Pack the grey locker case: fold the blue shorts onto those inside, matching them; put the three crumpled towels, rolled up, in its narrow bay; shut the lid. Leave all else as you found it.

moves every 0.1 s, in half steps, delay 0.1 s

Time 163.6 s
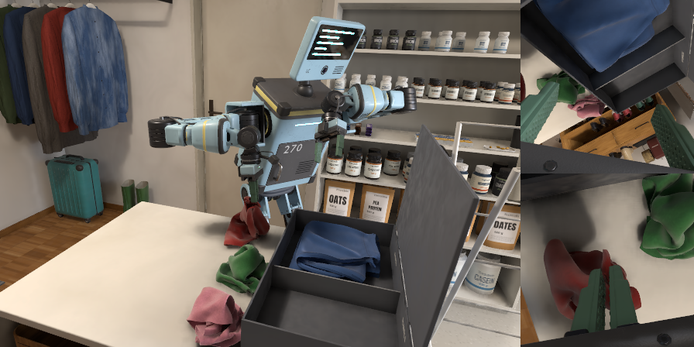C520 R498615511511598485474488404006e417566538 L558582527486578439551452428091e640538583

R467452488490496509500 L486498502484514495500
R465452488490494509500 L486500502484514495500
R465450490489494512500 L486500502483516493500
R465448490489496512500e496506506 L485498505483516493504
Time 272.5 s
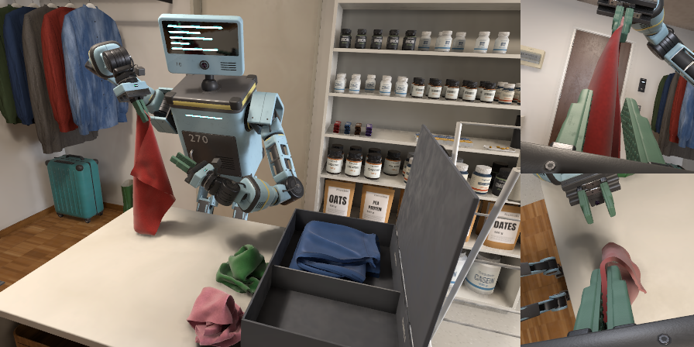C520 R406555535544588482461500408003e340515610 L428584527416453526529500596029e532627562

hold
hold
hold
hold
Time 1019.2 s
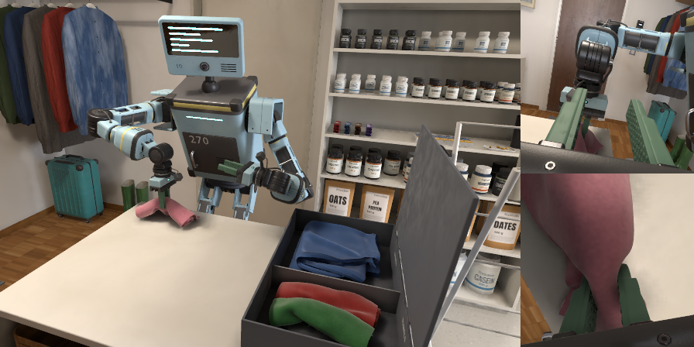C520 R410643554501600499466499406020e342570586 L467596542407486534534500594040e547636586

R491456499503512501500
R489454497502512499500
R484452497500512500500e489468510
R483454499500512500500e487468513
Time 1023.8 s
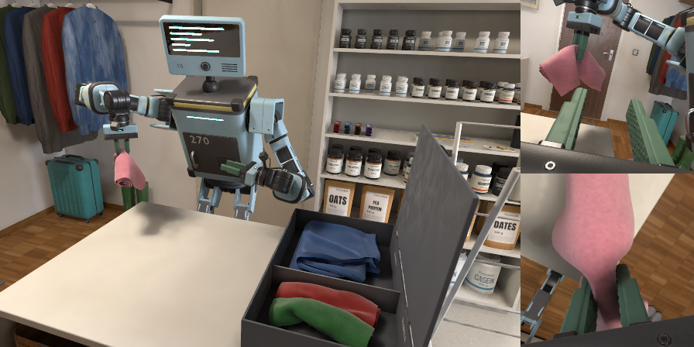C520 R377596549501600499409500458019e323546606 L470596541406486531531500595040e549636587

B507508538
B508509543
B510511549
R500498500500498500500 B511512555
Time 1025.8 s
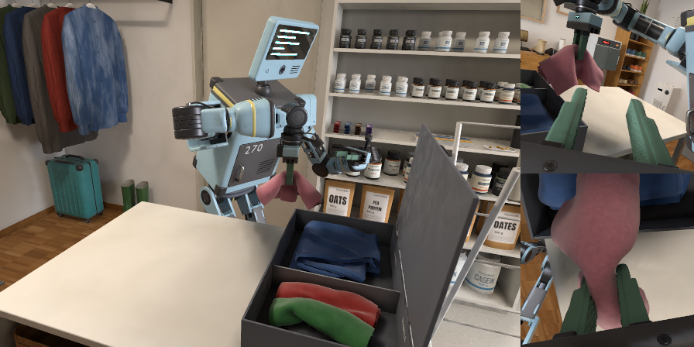C520 R531596508501600500488500401019e455546492 L587596584425486435435500576040e587636676

B513514566
B512513561
B510512557
B509511551
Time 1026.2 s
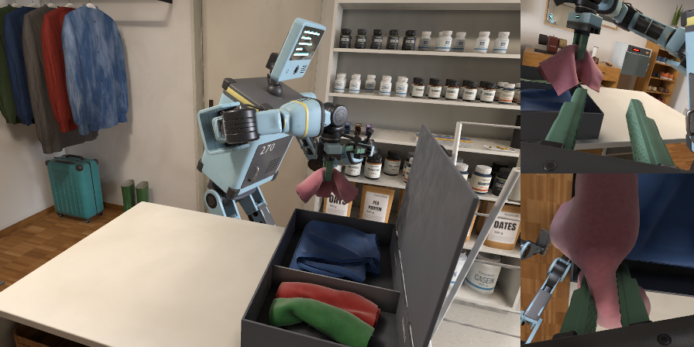C520 R562596520501600500509500400019e491546488 L601596605440486422421500561040e583636695

B508510544
B507508538
B506507532
B505505526
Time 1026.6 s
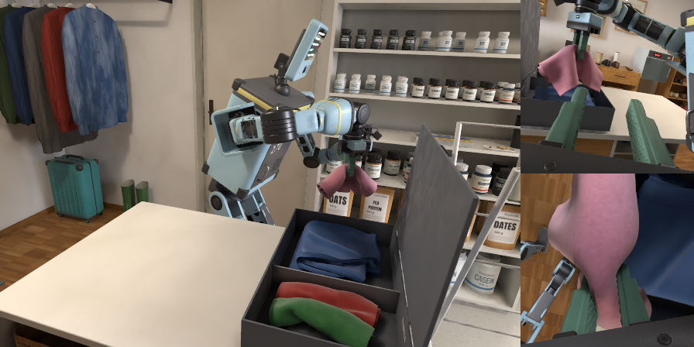C520 R582596532501600500523500403019e515546490 L609596621451486414413500549040e578636708

B504504518
B502502510
hold
hold
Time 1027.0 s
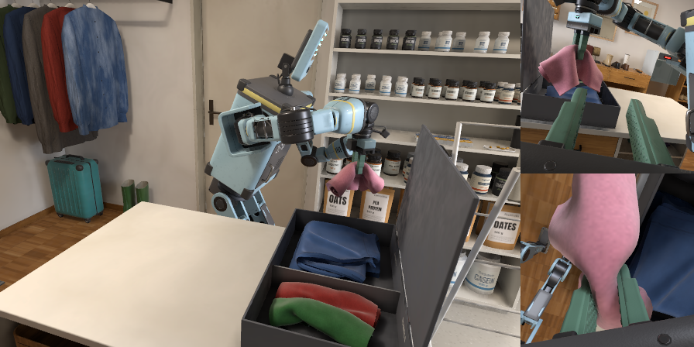C520 R590596537501600500529500404019e526546492 L611596629456486411410500544040e576636713

hold
hold
hold
hold
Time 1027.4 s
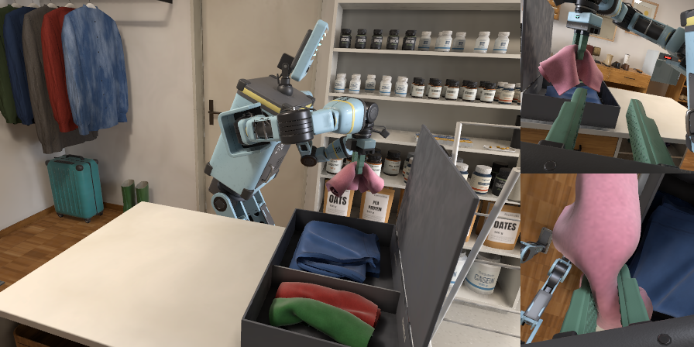C520 R590596537501600500529500404019e526546491 L611596628456486411410500544040e575636713

hold
hold
hold
hold
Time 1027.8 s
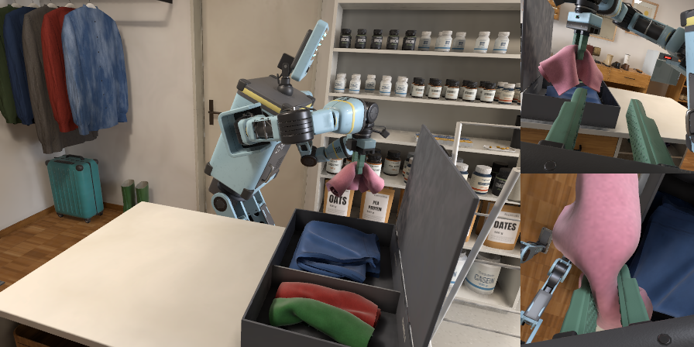C520 R590596537501600500529500404019e526546491 L611596628456486411410500544040e576636713

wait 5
R491500480500502500500
R483500461498506501500
R478500452498508501500
R479498454498506501500
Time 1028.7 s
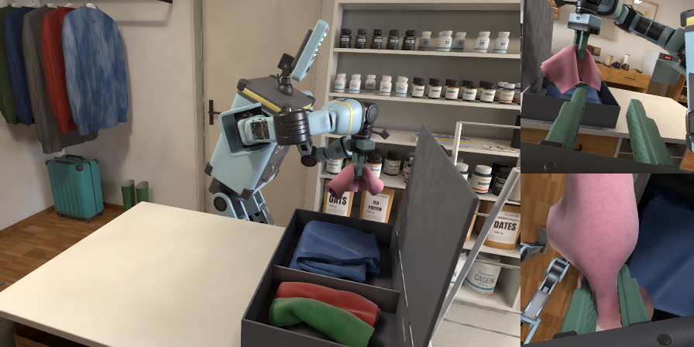C520 R587596532501600500525500403019e523547490 L611596628456486411410500544040e576636713

R481498454498506501500
R480500452497508499500
R479500450496508499500
R479500448496508501500
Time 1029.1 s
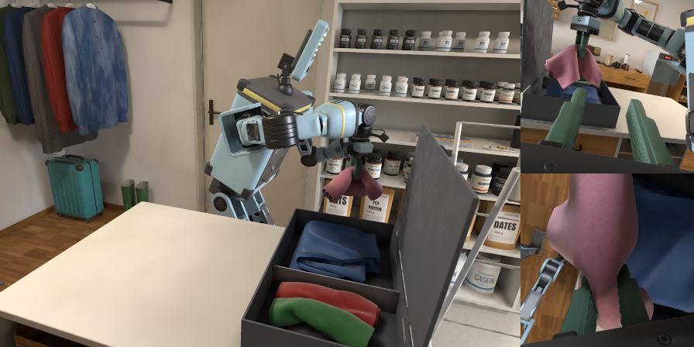C520 R583596521501600498520498402019e514549486 L611596628456486411410500544040e575636713

R479500448498510501500e463504491
R477500449498510501500e461502492
R476498447496510499500e461504492
R477500444496510499500e464506493
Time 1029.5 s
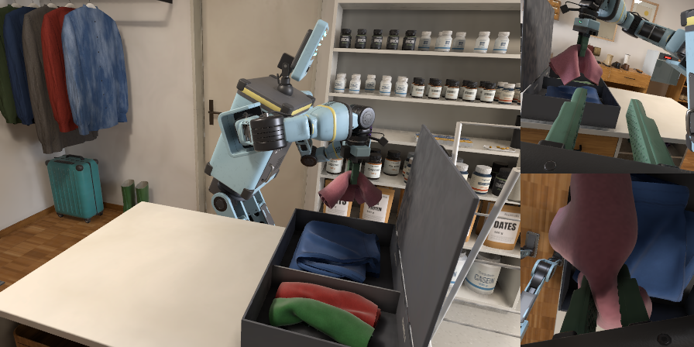C520 R578596510500600497514497401019e506550484 L611596628456486411410500544040e575636713

R477498442498510501500
R476498440498510501500
R474500441496510501500
R474500441496510501500
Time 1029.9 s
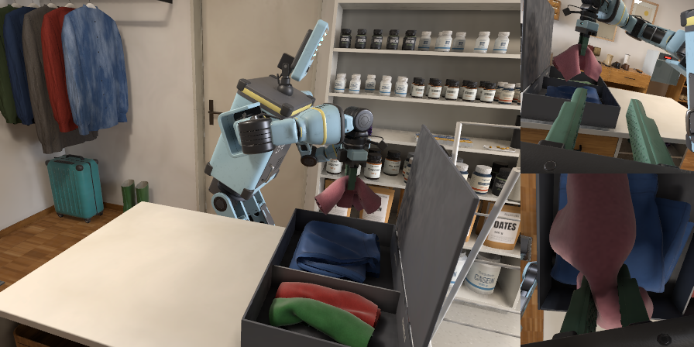C520 R573595497500600495507495400019e498552483 L611596628456486411410500544040e575636713

R474500439497512499500
R473500437497512499500
R473500437496510501500
R475500437496510501500
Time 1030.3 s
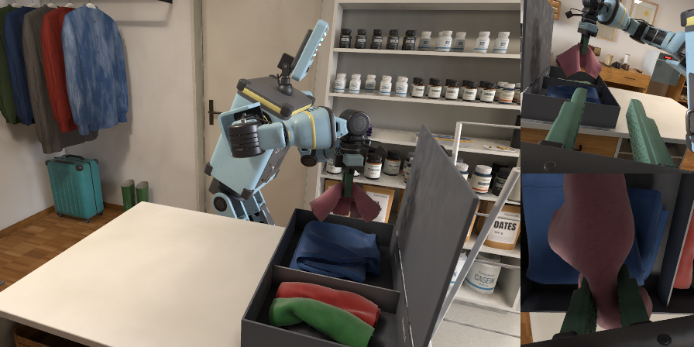C520 R567595483500600493499493400019e491555482 L611596628456486411410500544040e575636713

R474500435496512501500
R472500435496512499500
R472500435496512499500
R472498435496510501500e483500499
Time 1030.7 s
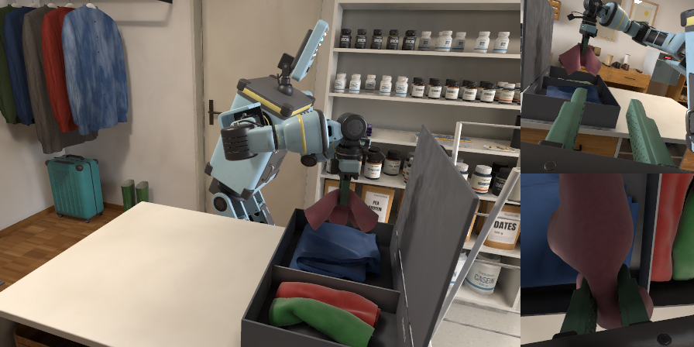C520 R561596469499600491491491401019e486557482 L611596628456486411410500544040e575636713

R474498435496510501500e485498501
R474500433494510500500e490500501
R474502435490508501500e494504500
R476500434486506502500e496502499
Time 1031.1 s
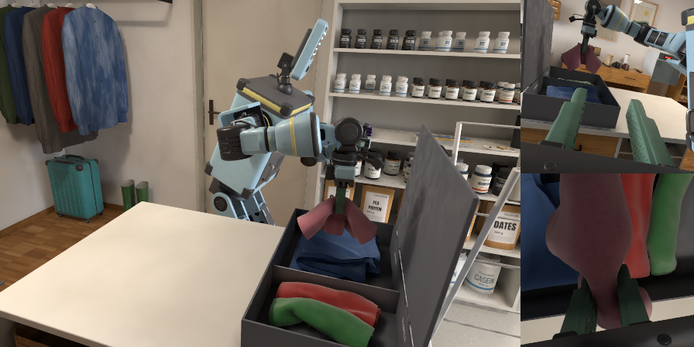C520 R555596455498599488484488402019e483557482 L611596628456486411410500544040e575636713

R476502434486506502500e500502500
R477502436487506504506e500502500
R479504435485506505500e502502499
R481504437484506503500e501500497
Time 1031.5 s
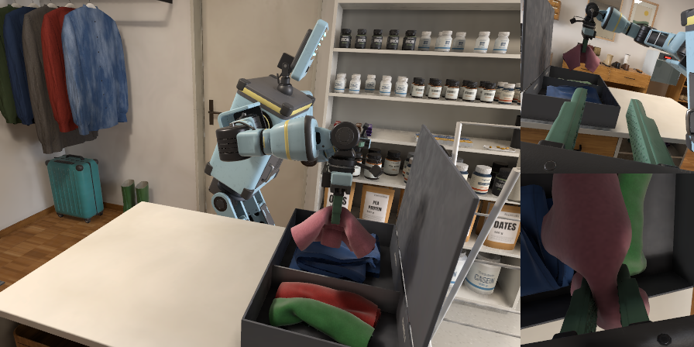C520 R550596440494598479480478404018e482557482 L611596628456486411410500544040e575636713

R482504439486506502500e504500499
R483504440486504502500e506500498
R485504442486504502500e510500497
R485504442488504502500e513500500
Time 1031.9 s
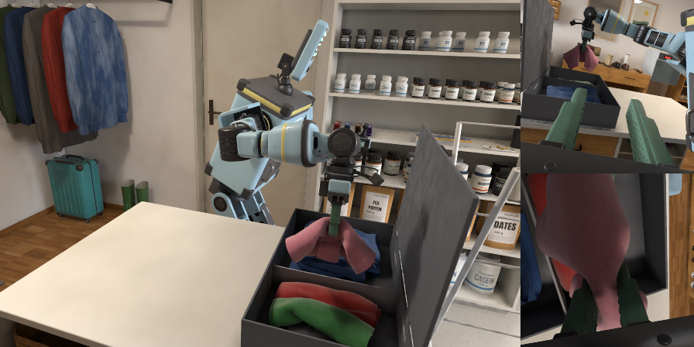C520 R546597427491595469477468408018e484557482 L611596628456486411410500544040e575636713

R486506444489504504500e515498499
R486506446489504504500
R486506446488504502500
R487506447488504502500
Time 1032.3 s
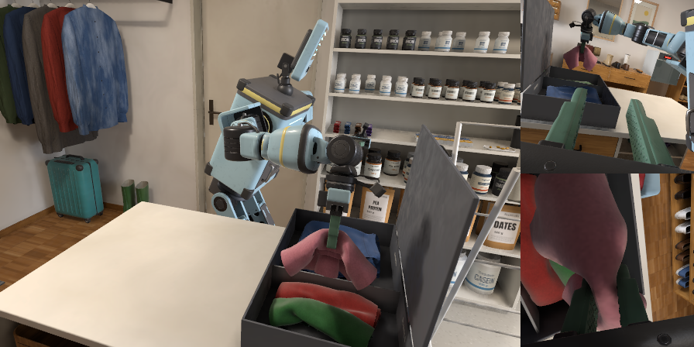C520 R543598414488592462475461411018e487557482 L611596628456486411410500544040e575636713

R486506450489504504500
R488506451489504504500
R488504449488504502500
R489504453490504501500
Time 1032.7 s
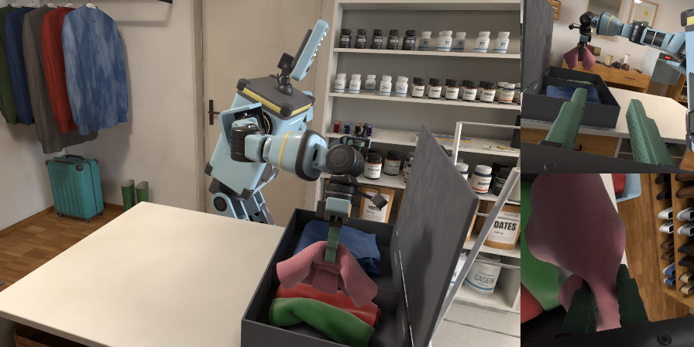C520 R540600403485588456474453416018e492558481 L611596628456486411410500544040e575636713

R493502471
R498500492496502501500
R500498500
hold
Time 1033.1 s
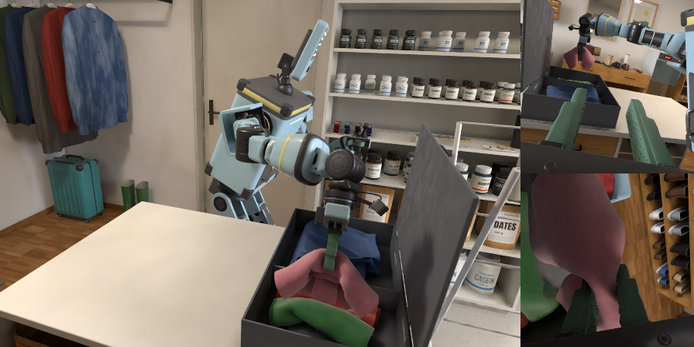C520 R539600398484586452472450418018e495558481 L611596628456486411410500544040e575636713

R500500500
hold
hold
hold
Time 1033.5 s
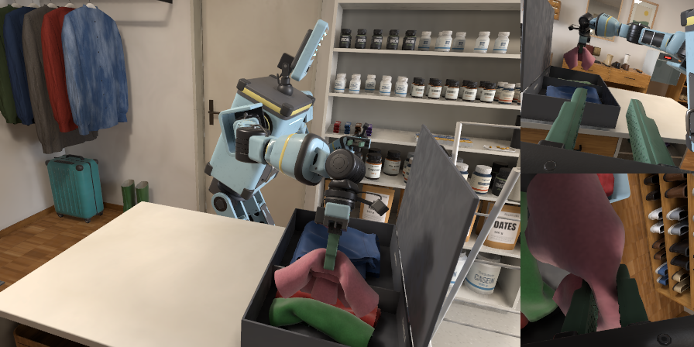C520 R539600398484586452472450418018e495558481 L611596628456486411410500544040e575636713

hold
hold
hold
hold
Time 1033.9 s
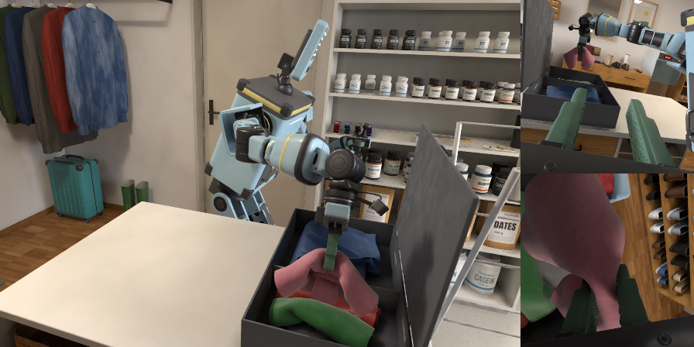C520 R539600398484586452472450418018e495558481 L611596628456486411410500544040e575636713

hold
hold
hold
hold
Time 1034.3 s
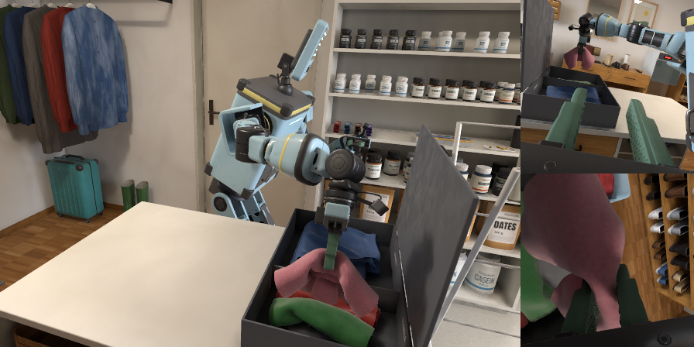C520 R539600398484586452472450418018e495558481 L611596628456486411410500544040e575636713

hold
hold
hold
hold
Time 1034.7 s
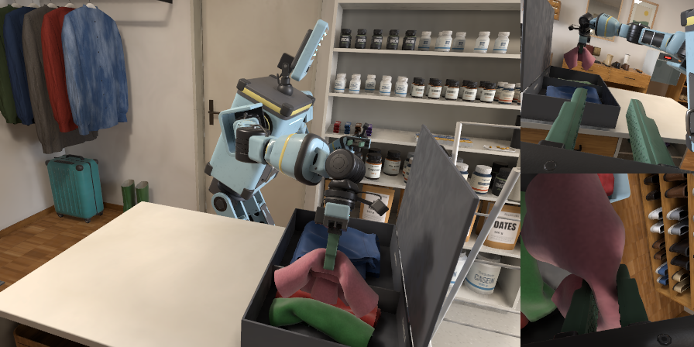C520 R539600398484586452472450418018e495558481 L611596628456486411410500544040e575636713

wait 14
R494520496
R490540489
R489552487
R494554487497498499500
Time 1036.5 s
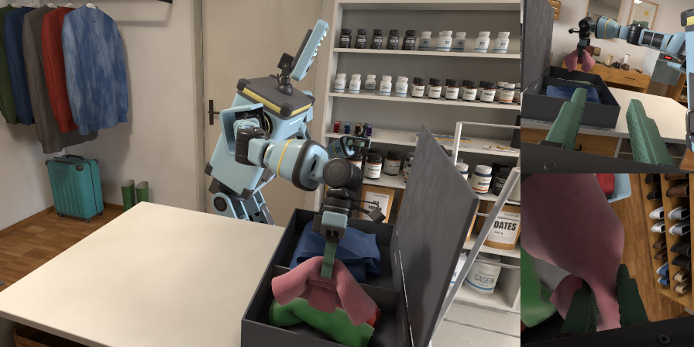C520 R537606397484586453472450418018e495560481 L611596628456486411410500544040e575636713

R496556487496498499500
R496554487494500502500
R496552487492500502500
R496550487490500503500
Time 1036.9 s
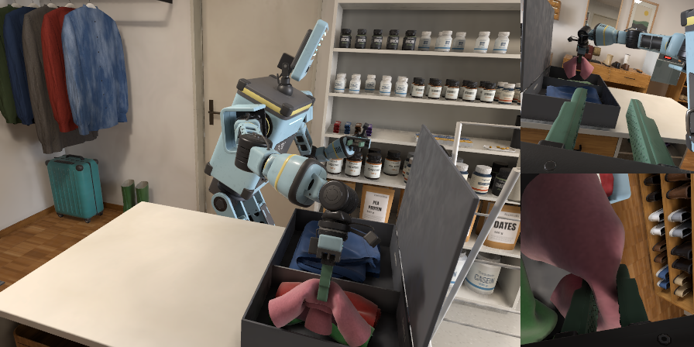C520 R537618394483585450473447420018e496564481 L611596628456486411410500544040e575636713

R495544485490500503500
R496534487492500502500
R498520492494500502506
hold
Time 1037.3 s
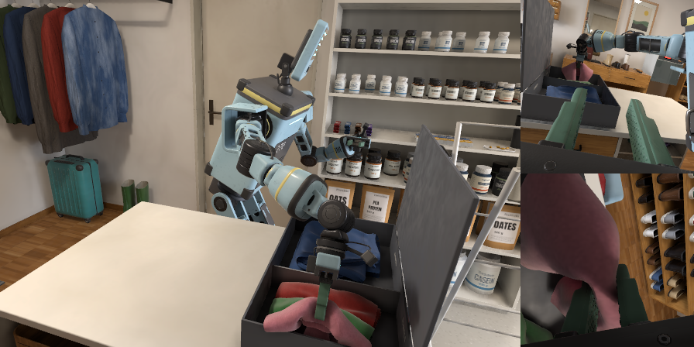C520 R535627391482581445474442423018e498569481 L611596628456486411410500544040e575636713

hold
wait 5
R499498498
hold
hold
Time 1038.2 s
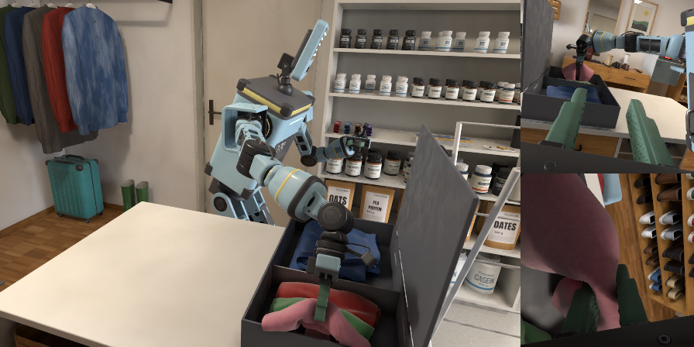C520 R535627391481581444474441423017e498569481 L611596628456486411410500544040e575636713

R500500500
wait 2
R501504497
R503508497
R506510498
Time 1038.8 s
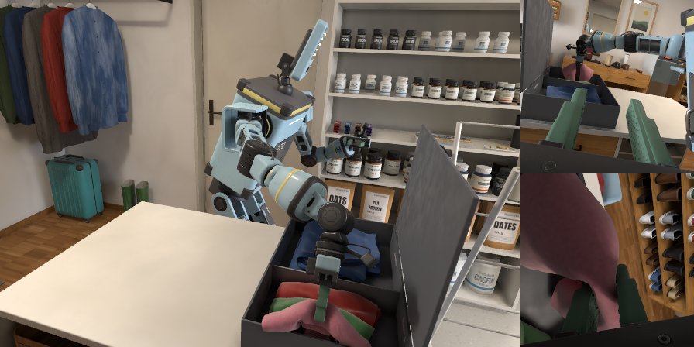C520 R536628390481581444474441423017e499569481 L611596628456486411410500544040e575636713

R503510497
R503510497
R505510496
R504510499
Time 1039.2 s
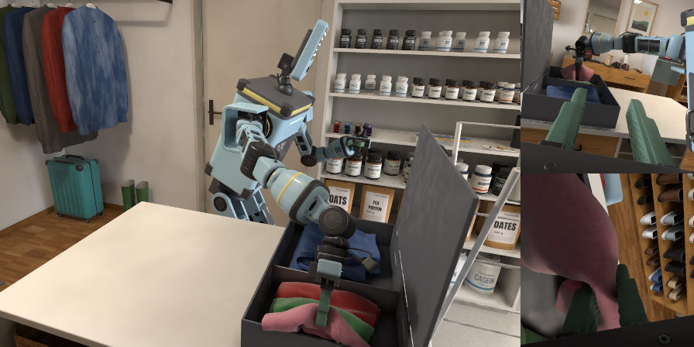C520 R537630390482581444474441423017e501571482 L611596628456486411410500544040e575636713

R505510503
R503510503502500499500
R503510503
R504510501
